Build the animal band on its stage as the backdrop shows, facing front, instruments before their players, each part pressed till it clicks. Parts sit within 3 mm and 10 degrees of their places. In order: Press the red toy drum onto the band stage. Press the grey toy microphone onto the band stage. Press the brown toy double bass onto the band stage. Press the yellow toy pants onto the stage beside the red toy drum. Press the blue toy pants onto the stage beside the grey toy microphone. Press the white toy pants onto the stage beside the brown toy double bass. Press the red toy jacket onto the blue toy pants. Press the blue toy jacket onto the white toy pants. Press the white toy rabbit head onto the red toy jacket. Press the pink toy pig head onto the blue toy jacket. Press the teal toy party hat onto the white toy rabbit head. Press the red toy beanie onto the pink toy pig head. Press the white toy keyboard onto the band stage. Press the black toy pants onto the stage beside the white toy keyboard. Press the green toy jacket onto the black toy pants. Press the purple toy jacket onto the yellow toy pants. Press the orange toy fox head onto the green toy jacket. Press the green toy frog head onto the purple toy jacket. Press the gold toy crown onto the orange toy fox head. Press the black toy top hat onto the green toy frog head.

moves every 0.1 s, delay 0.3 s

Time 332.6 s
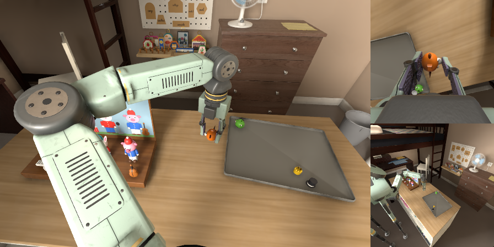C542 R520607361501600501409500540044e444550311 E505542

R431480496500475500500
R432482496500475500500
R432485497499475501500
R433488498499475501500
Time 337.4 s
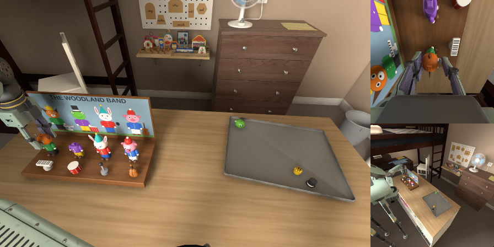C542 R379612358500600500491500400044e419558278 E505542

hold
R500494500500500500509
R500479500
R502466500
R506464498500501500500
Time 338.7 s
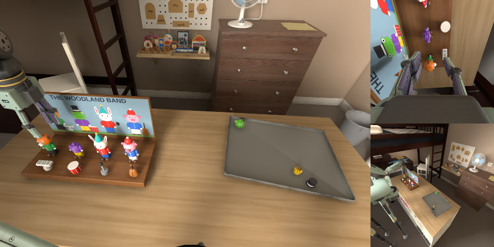C542 R396592353499600500482500402053e421545267 E505542

R568482498499508499500e502497506
R567481501500508499500e504496514
R569480505500508498500e506495522
R568481508499508498500e509495531
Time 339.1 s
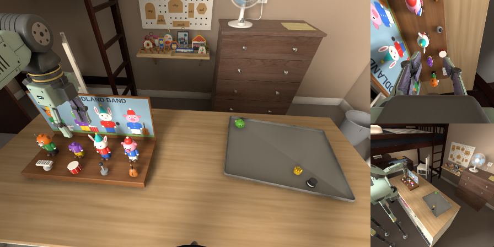C542 R421587349499600500472500404053e420545261 E505542

R569484511499508499500e513492536
R566492513500508499500
R565502516500508499500
R566515519500508499500
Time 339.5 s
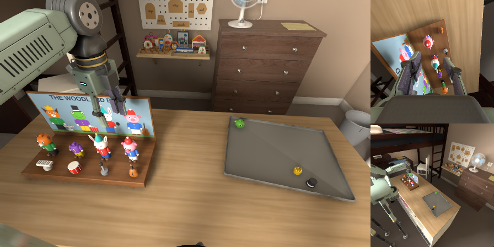C542 R453578350499600500459500409053e423542269 E505542

R564527522500507499500
R563536524500507499500
R563541526500508499500e527515550
R561543528501508499500e531519550
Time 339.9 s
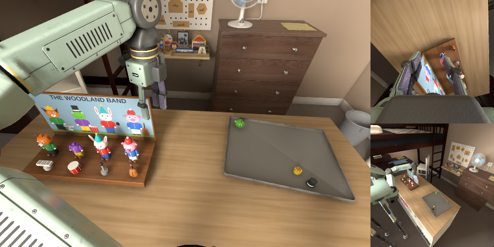C542 R482578357499600500449500414053e431539286 E505542

R561544531501508499500e537520550
R559542532501508500500e541521547
R559540534501508500500
R557535535501508499500
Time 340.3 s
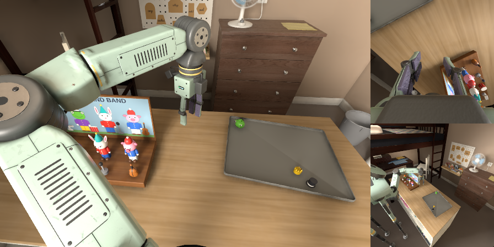C542 R508595367500600499440499420053e443543307 E505542

R557531537501508499500
R555526538502507499500
R553522538502507499500
R546517536502508500500
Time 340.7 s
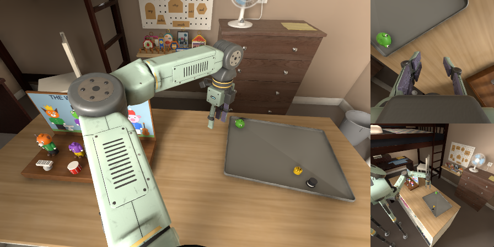C542 R534611381499600498431499428053e463553326 E505542

R537512529501507500500
R525507521501505500500
R513504513501503500500
R504502507
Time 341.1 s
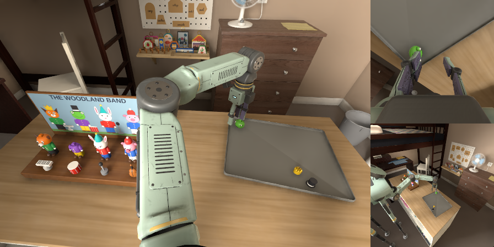C542 R556621397500600499423499436053e489561337 E505542

hold
R499500501501500499500
hold
hold
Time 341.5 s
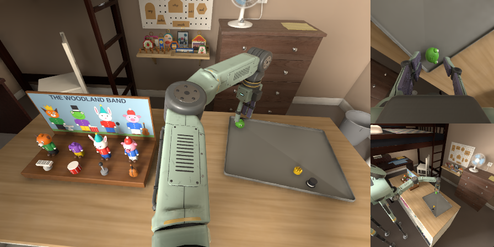C542 R564622402499600499420499440053e501564338 E505542

R500507500
R500513500
R500518500
R500518500
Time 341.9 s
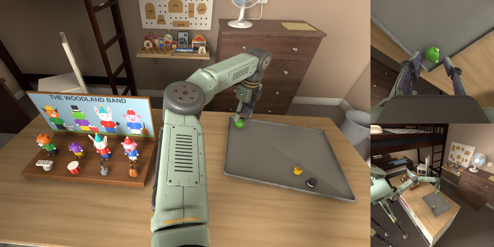C542 R563622403500600500420500440053e500564338 E505542

R500516500
R500512500500500500474
R500508500
R500504500
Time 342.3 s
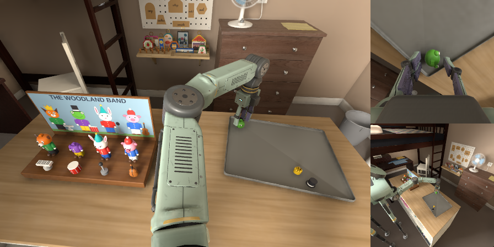C542 R564629403500600500420500440053e500567339 E505542

hold
hold
R500500500
hold
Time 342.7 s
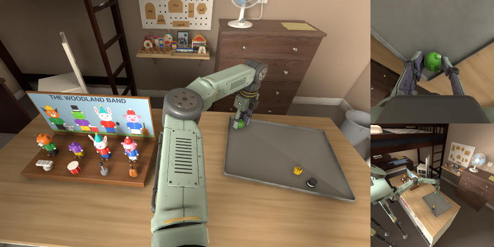C542 R564633403500600500420500440042e499569339 E505542

R500499500
R500496500
R500488500
R500481500
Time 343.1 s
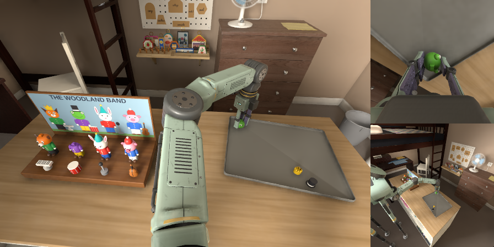C542 R563633403500600500420500440036e499569339 E505542

R500478500
R500480500
R500488500
R500495500
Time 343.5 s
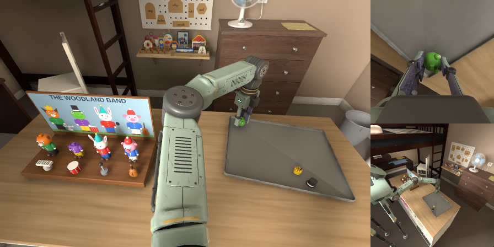C542 R563628403500600500420500440036e499566339 E505542

hold
hold
R494497496500499500500
R487494490500497500500
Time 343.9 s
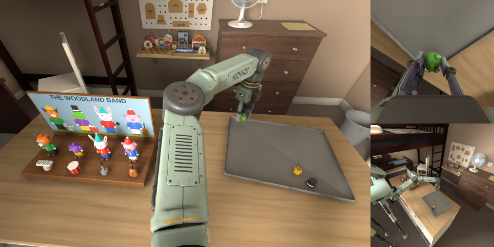C542 R563623403500600500420500440036e500564338 E505542

R474489483500494500500
R462485475500493500500
R452482469499492500500
R445479464499491500500
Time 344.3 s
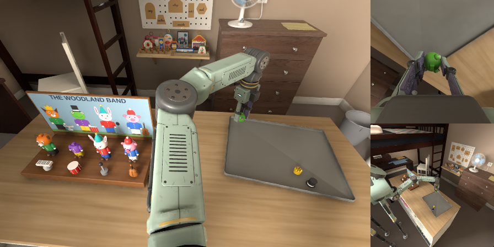C542 R560621400500600500422500438036e496562338 E505542

R444477463499491500500
R443475464498492500500
R442473465498492500500e448484462
R442472466499491500500e452486459
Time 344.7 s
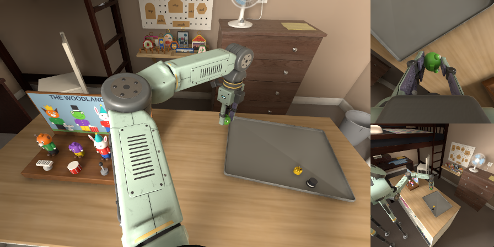C542 R539613386500600502430501429036e471555330 E505542

R441472465499491501500
R441475466499491501500
R441479469499492500500
R438483469498491500500
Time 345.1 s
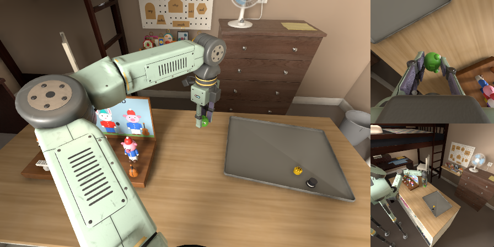C542 R514602371500600501439501420036e448547314 E505542

R437487470498491500500
R438491472499491500500e473505449
R438494474499492500500
R437496476499492501500
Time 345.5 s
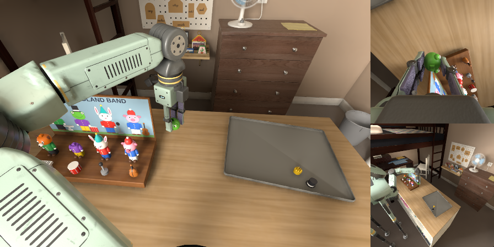C542 R488594358500600501450501413036e432543292 E505542

R436496479500491501500
R433497482500491501500
R432498487499491500500
R432500491499491500500
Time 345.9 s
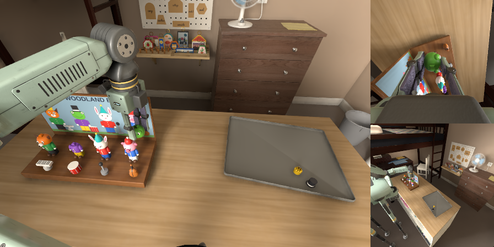C542 R466591348500600500460500409036e422545270 E505542

R433503499500492501500
R434507508500492501500
R440515519500492501500e497513516
R446523528500491501500
